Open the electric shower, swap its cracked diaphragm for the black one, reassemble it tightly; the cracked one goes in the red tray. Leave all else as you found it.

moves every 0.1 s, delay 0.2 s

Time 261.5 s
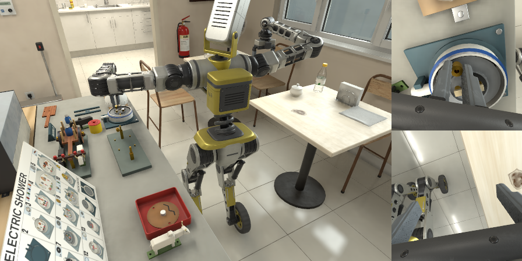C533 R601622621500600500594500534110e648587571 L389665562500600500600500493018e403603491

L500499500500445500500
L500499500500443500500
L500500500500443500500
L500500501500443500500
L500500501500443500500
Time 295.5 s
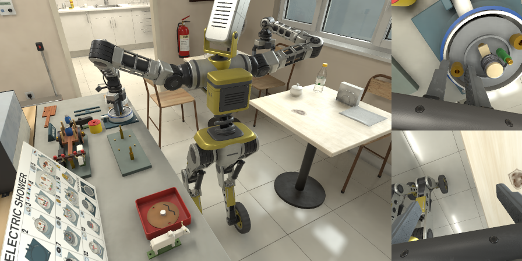C533 R601622621500600500594500534110e648587571 L399666542500600499516501599025e414569485

L500500500500492500476
L500500500500521500500
L500500500500543500500
L500500500500553500500
L500500500500555500500
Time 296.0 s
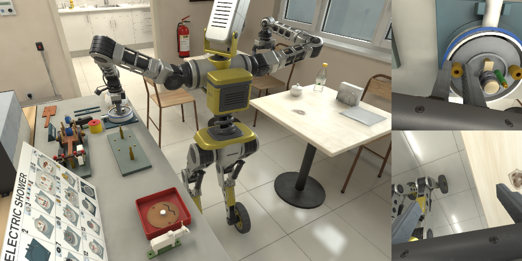C533 R601622622500600500594500534110e648587571 L399666542500600500480500598017e414567487

L500500500500555500500
L500500499500554500500
L500500499500554500500
L500500499500555500500
L500500499500555500500
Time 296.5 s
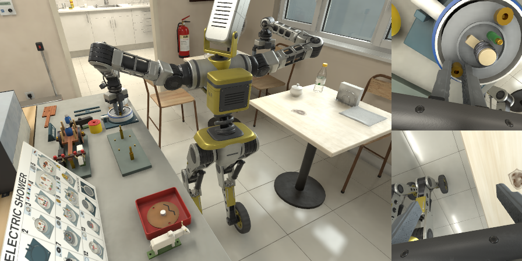C533 R601622622500600500594500534110e648587571 L399666542500600500579500562017e413573482

L500500499500555500500
L500500499499555500500
L499500499499555500500
L499500499500554500500
L499500499500554500500
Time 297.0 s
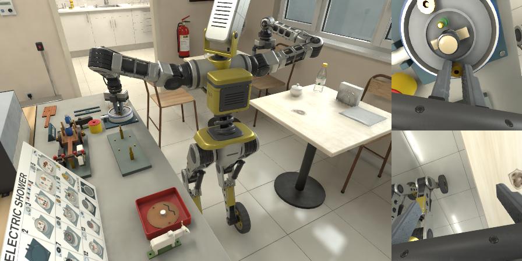C533 R601622622500600500594500534110e648587571 L399666542500600500594500465017e413576480

L499501499500555500500
L499501499500555500500
L499501499500555500500
L499500499500555500500
L499500499500554500500
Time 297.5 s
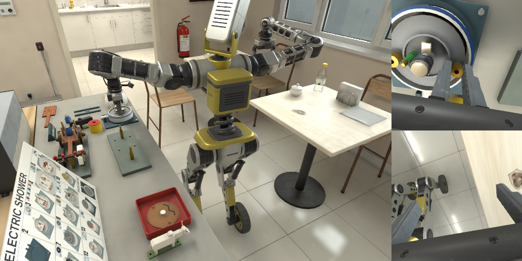C533 R601622622500600500594500534110e648587571 L399666542500600500519500402017e412578479

L499500500500554500500
L499501500500555500500
L499501500500551500500
L499500500500532500500
L499500500500512500500
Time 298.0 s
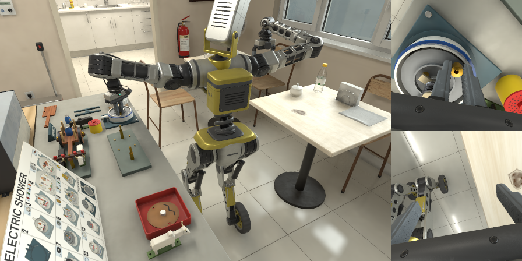C533 R601622621500600500594500534110e648587571 L399666542500600500427500432017e412580478

hold
hold
L499500500500477501510
L499500500500454501508
L499500500500445500500
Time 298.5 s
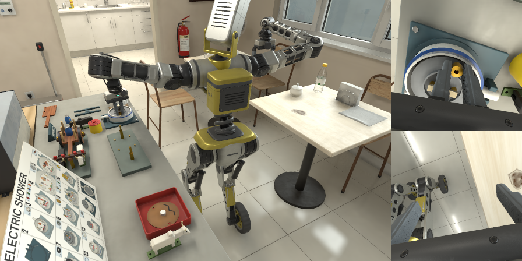C533 R601622621500600500594500534110e648587571 L399666542500600500417500444017e412580478

L500500500500445500500
L500500500500446500500
L501500500500446500500e501494504
L500500500500445500500
L500500500500445500500
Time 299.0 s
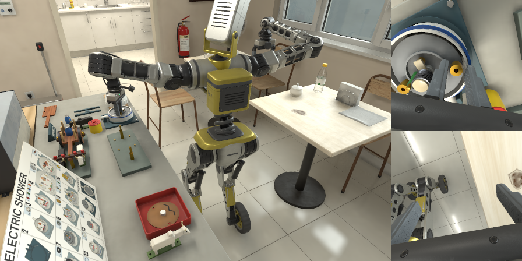C533 R601622622500600500594500534110e648587571 L399666542500600500502500400025e412578479

L500500501500445500500
L500500500500445500500
L500500500500445500500
L500500500500446500500
L500500500500446500500
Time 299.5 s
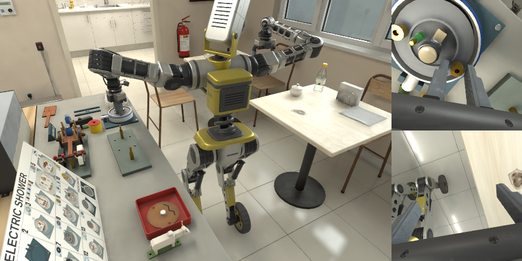C533 R601622622500600500594500534110e648587571 L399666542500600500587500450025e413575481

L500500500500445500500
L500500500500445500500
L500500500500445500500
L500500500500445500500e501491506
L500500500500446500500
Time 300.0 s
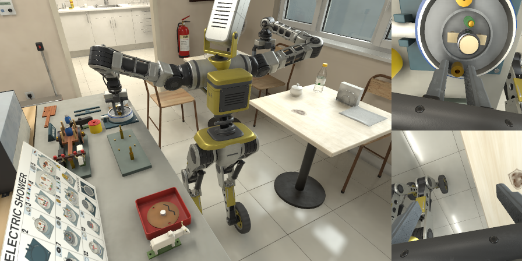C533 R601622622500600500594500534110e648587571 L399666542500600500588500548025e413573482

L500500500500446500500
L500500500500445500500
L500500500500445500500
L500500500500449500500
L500500500500468500500
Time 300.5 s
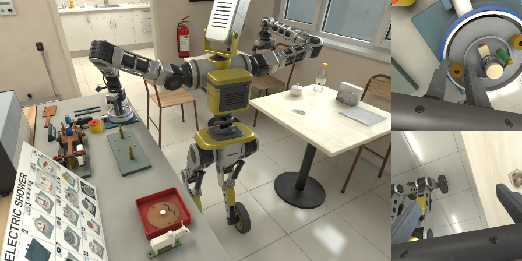C533 R601622621500600500594500534110e648587571 L399666542500600500505500600025e414568485

L500500500500492500475
L500500500500523500500e500501499
L500500500500547500500
L500500500500557500500
L500500500500559500500
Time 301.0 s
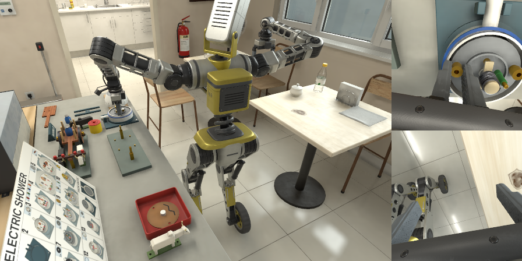C533 R601622622500600500594500534110e648587571 L399666542500600500491500600016e414568486

L500500500500559500500
L500500499500559500500
L500500499500559500500
L500500499500559500500
L500500499500559500500
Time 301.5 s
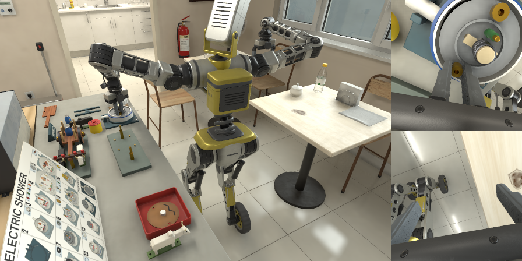C533 R601622622500600500594500534110e648587571 L399666542500600500584500554016e413573482

L500500499500559500500
L499500499499559500500
L499500499499559500500
L499500499500559500500
L499500499500560500500
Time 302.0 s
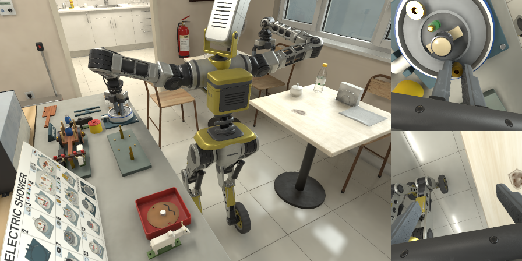C533 R601622622500600500594500534110e648587571 L399666542500600500586500449016e412577480

L499500499500560500500
L499500499500560500500
L499500500500560500500
L500500500500556500500
L500500499500536500500
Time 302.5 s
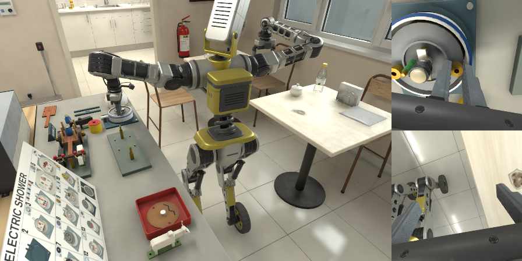C533 R601622622500600500594500534110e648587571 L399666542500600500495500400017e412579479

L500500499500514500500
hold
hold
L501500499500516500500
L501500499500528500500
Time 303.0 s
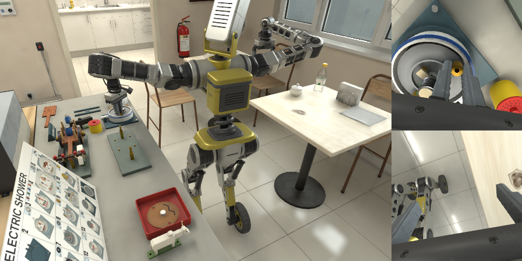C533 R601622622500600500594500534110e648587571 L399666542500600500454500411016e412580478

L500500499500521500500
hold
L500500499499502500500
hold
hold
